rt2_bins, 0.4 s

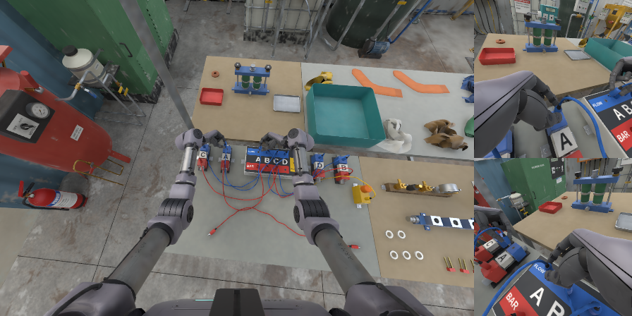R 580 -133 112, -29 62 -73, 95 27 -14, 3, tips 14 33 124, 21 58 125, 5 45 62, -12 43 56, -28 40 50. L 599 71 109, -23 -64 -74, -97 19 13, 4, tips 16 -32 124, 21 -58 126, 5 -45 63, -12 -43 55, -28 -40 51. Base. Head 0 69. Camera 216 0 893, 36 0 -93, 0 -100 0

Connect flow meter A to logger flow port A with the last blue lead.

0 126 131 121 124 140 128 255 128 128 128 128 128 128 128 128 128 128 128 128 128 128 128 127 124 123 126 120 128 255 127 127 128 128 128 128 128 128 128 128 128 128 128 128 128 128 128 128 128 128
